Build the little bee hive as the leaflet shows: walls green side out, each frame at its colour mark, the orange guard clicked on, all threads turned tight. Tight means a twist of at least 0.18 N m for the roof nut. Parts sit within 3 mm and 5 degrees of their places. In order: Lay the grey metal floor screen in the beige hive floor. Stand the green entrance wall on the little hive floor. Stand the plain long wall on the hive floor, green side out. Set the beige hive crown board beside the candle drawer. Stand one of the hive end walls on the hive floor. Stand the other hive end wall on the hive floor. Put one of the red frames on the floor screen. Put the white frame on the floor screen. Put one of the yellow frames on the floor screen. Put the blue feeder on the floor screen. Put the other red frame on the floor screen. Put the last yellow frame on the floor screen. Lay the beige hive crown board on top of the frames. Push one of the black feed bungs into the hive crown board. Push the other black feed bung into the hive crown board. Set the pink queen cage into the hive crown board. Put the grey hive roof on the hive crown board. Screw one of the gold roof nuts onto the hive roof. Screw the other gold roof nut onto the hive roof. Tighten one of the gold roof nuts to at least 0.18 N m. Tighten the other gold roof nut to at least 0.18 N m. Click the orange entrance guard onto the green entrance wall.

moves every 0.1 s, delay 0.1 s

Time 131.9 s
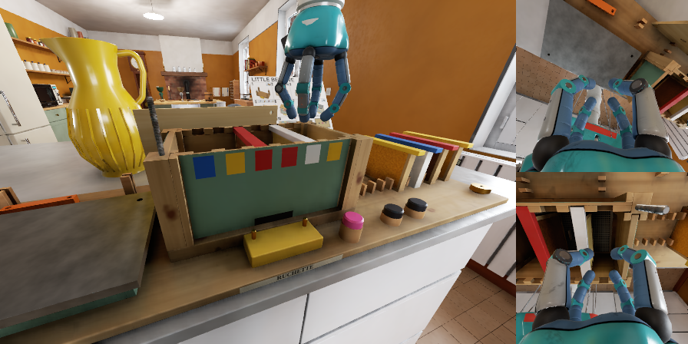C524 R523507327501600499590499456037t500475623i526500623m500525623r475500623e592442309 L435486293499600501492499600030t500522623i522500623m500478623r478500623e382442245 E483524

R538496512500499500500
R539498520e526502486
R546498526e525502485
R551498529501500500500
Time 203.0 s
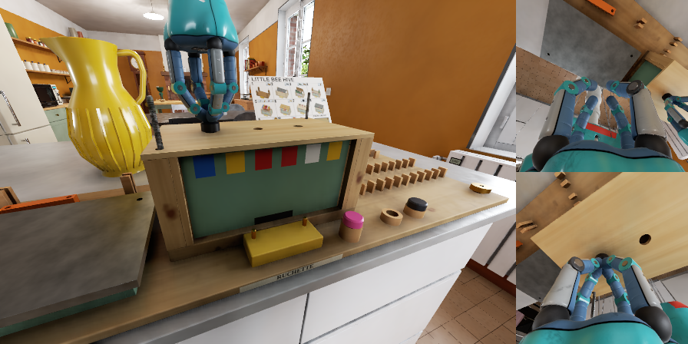C523 R483507316501600500558500419000t500494621i506500620m500506621r494500621e553436308 L436486293499600502492498600022t500518623i518500623m500482623r482500623e382439244 E483524

R501510499
R501511500500499499500t500499500i499500499m500499499r501500499
Rt500505497i492500495m500492495r508500495
Rt500509495i486500492m500486492r514500492
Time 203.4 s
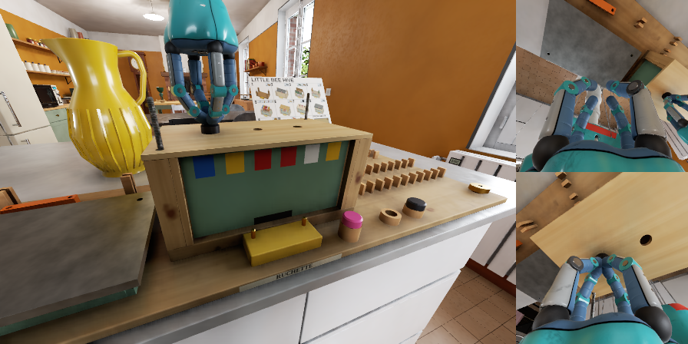C523 R483508316500600501559501419002t500492621i507500621m500508621r493500621e553437309 L436486293499600502492498600022t500518623i518500623m500482623r482500623e382440244 E483524

Rt500512493i482500488m500481488r519500488
Rt500518488i474500479m500473479r527500479
hold
Ri475500481m500475481r525500481
R502505498t500513491i479500484m500478484r521500484
R502497498t500500498i495500495m500494495r505500495
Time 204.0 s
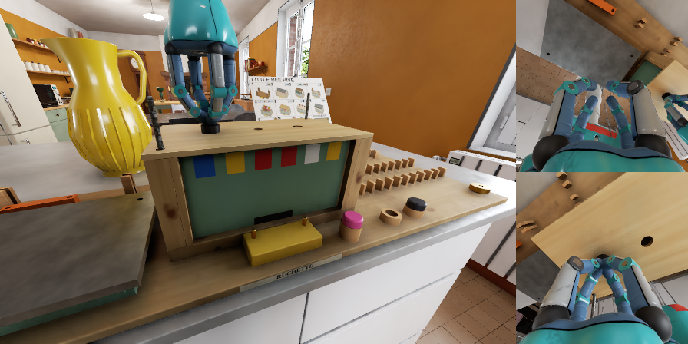C523 R483508316500600501559501419000t500494620i505500620m500506620r495500620e553437309 L436486293499600502492498600022t500518623i518500623m500482623r482500623e382440244 E483524

R502490498t500484502i515500502m500514502r485500502
R501484499t500479503i522500503m500521503r478500503
R505485499
R511492499m500513502
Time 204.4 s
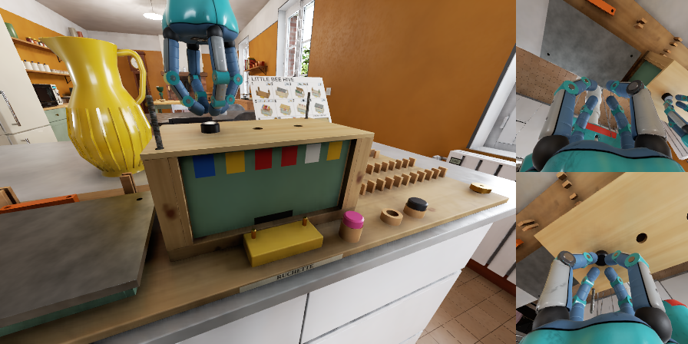C523 R483504316501600500559500419027t500478623i519500622m500519622r482500622e553435308 L436486293499600502492498600022t500518623i518500623m500482623r482500623e382439244 E483524

R524498499
R539500499e537492500
R552501498500501500500
R558501498
